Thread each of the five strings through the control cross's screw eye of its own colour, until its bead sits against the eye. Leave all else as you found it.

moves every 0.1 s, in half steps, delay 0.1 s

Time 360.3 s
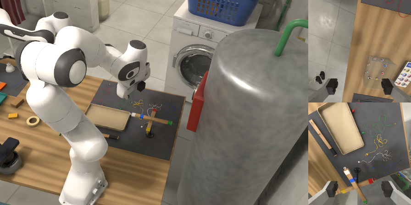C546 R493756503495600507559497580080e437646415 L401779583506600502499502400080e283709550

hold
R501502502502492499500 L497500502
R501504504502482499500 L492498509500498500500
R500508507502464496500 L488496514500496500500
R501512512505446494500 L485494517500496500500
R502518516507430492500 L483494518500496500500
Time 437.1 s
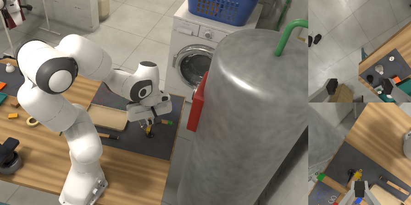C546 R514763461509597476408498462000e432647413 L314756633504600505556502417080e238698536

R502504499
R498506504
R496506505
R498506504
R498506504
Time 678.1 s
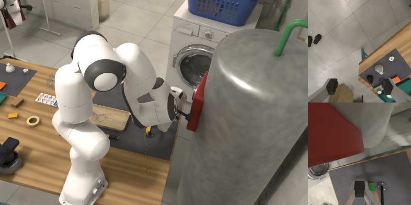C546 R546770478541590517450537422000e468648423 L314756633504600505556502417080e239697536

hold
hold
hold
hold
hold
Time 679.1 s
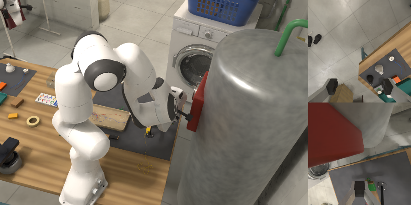C546 R546770478541590517450537422000e468648423 L314756633504600505556502417080e239697536

hold
hold
hold
hold
hold
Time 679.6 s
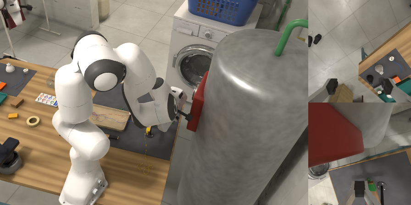C546 R546770478541590517450537422000e468648423 L314756633504600505556502417080e239697536

hold
hold
hold
R500502500
R499504498
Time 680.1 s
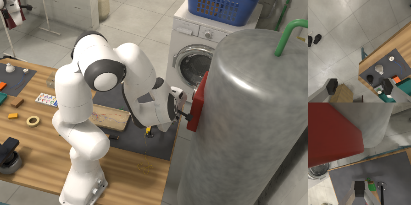C546 R546770478541590517450537422000e469648424 L314756633504600505556502417080e239697536

R499504498
R499506498
R497510500
R496512498
R499508498
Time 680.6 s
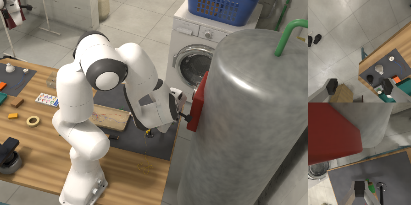C546 R545772477541590517450537422000e470648425 L314756633504600505556502417080e239697536

R500504500
hold
hold
hold
hold
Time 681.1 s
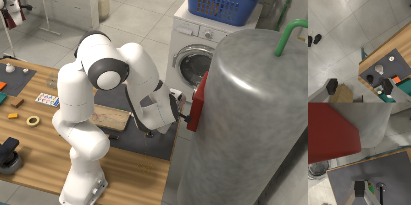C546 R545773477541590517450537422000e471648426 L314756633504600505556502417080e239697536

hold
R499504498
R499508498498500501500
R500510500495504504500
R496510498490506507500
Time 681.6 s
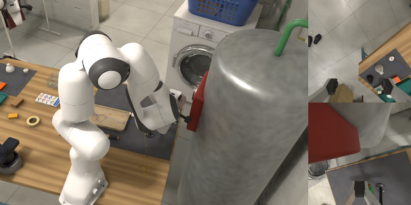C546 R545774477540590515449535422000e471649427 L314756633504600505556502417080e239697536

R496508495484508509500
R496506495481510512500
R496504498486510511500
R496502498490508507500
R499500498494504502500
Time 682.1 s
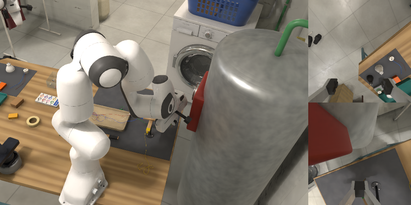C546 R544776476532595500440520422000e468648427 L314756633504600505556502417080e239697536

R500498500
hold
hold
hold
hold
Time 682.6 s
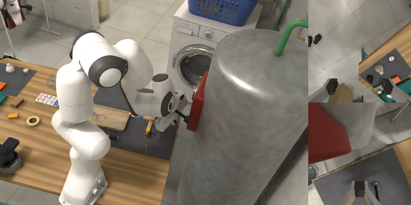C546 R544776476532595499440519422000e468648427 L314756633504600505556502417080e239697536

hold
hold
hold
hold
R500500500500500500513
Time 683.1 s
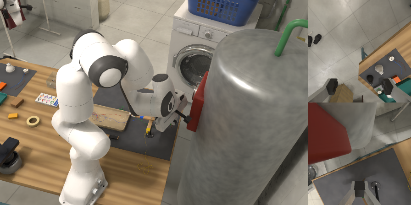C546 R544776476532595499440519422000e468648427 L314756633504600505556502417080e239697536

hold
hold
hold
hold
hold
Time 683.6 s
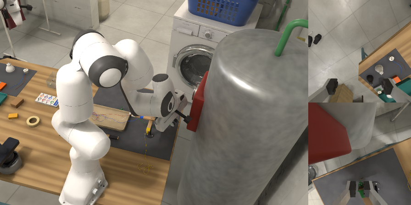C546 R544776476532595499440519422013e468648427 L314756633504600505556502417080e239697536

hold
hold
hold
hold
hold
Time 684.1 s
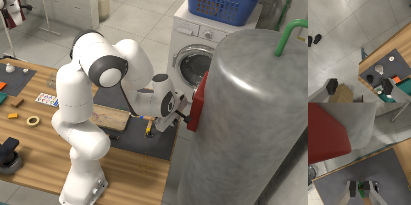C546 R544776476532595499440519422013e468648427 L314756633504600505556502417080e239697536

hold
hold
hold
hold
hold
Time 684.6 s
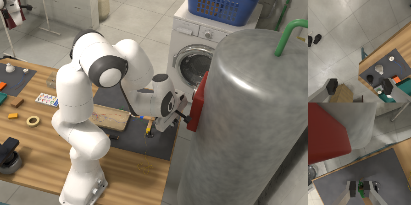C546 R544776476532595499440519422013e468648427 L314756633504600505556502417080e239697536

hold
R500496500
R498490501503500500500
R494484499504502499500
R486480495506506498511
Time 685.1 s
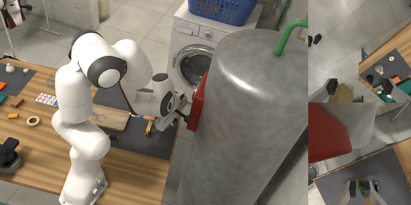C546 R543774476532595500440521423013e467647425 L314756633504600505556502417080e239697536

R472476489508510501500
R458474482512516506500
R451478475514528509500
R450486468514538515500
R460492468513550520500
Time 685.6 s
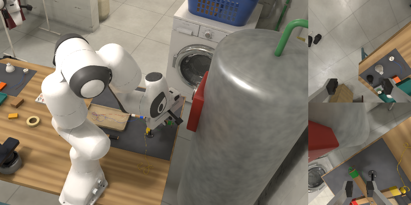C546 R533768470527596505423524441024e455645411 L314756633504600505556502417080e239697536

R471494472512560526500
R481498475513568530500
R486500475515574533500
R489500478516576538500
R491500482518576539500
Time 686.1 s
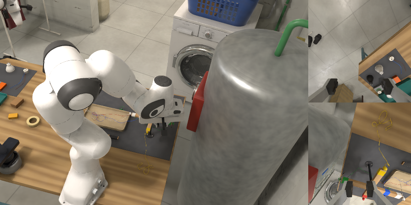C546 R527768462501600509400500506024e452646403 L314756633504600505556502417080e239697536

R497502487519572538500
R502502493519570538500e521502491
R506504498520570540500
R507506500524572542500
R508506501528574544500
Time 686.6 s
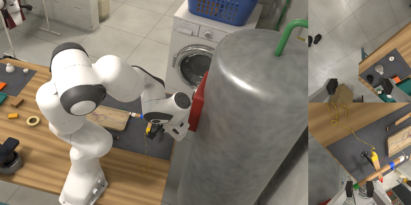C546 R527769461478590537435458563024e458647401 L314756633504600505556502417080e239697536

R511504502531574544500
R512504503533572543500
R512504503534570542500
R514502502536568541500
R513502500536564538500
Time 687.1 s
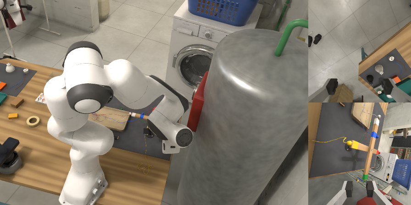C546 R531770462485563576510424564024e464647405 L314756633504600505556502417080e239697536

R513504500538564539500
R513504500540568540500
R514504499545568539500
R516504498545566536500
R516510498539556531500
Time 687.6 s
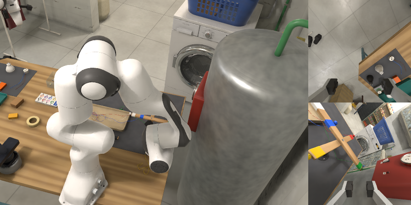C546 R535771462524529593566425507024e471648420 L314756633504600505556502417080e239697536

R516516501532542526500
R516526508524524522500
R518536517517506519500
R514542525510494513500
R512540529505488506500
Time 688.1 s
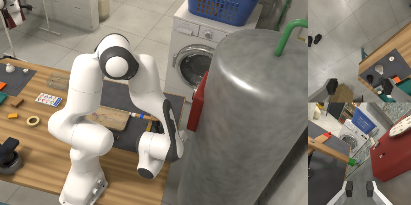C546 R540778465537518591578441480024e483659446 L314756633504600505556502417080e239697536

R508530527502490503500
R504520525
R501512517
R500506510
R501502504
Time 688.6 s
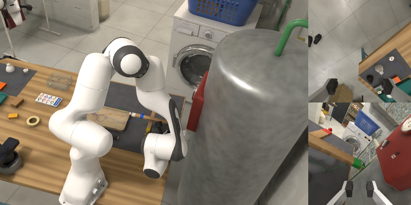C546 R542783471533517593580443482024e487665453 L314756633504600505556502417080e239697536

hold
hold
R499502506
R498504514
R499506521
R501506524
